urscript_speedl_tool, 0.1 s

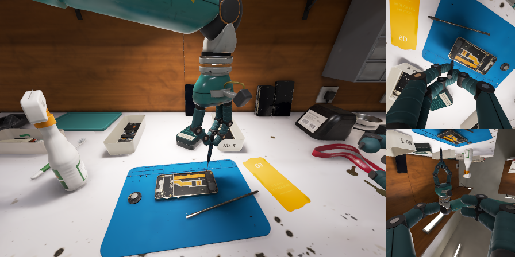R 220 115 142, -87 0 49, -49 1 -87, 33, tips 0 -26 130, 12 25 131, -12 24 131. L 41 183 288, 0 100 0, -86 0 -51, 0, tips 0 9 145, 12 -7 147, -12 3 143. Base. Head -1 29. Camera 1047, 0 48 88, 100 0 0

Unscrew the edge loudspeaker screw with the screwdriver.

speedl(in_tool([0.000, 0.000, 0.000, 0.00, 0.00, 0.00]), a=5) # right
rq_move(187) # right
set_thumb([0.000, 0.000, 0.000]) # right
set_index([0.000, 0.000, 0.000]) # right
set_middle([0.000, 0.000, 0.000]) # right
speedl(in_tool([0.000, 0.000, 0.000, 0.00, 0.00, 0.00]), a=5) # left
rq_move(255) # left
set_thumb([0.000, 0.000, 0.000]) # left
set_index([0.000, 0.000, 0.000]) # left
set_middle([0.000, 0.000, 0.000]) # left
set_base([0.000, 0.000, 0.00])
set_head([0.00, 0.00])
